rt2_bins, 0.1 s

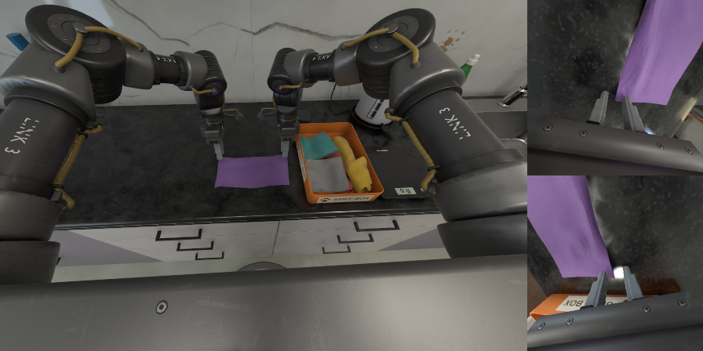R 563 -106 22, -26 0 -97, 97 -1 -26, 28. L 564 134 21, -26 0 -97, -97 0 26, 25. Base. Head -3 56. Camera 121 -4 522, 56 -3 -83, -5 -100 0

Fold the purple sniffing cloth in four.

0 130 128 129 128 126 128 174 130 128 130 128 124 128 175 128 128 128 128 128
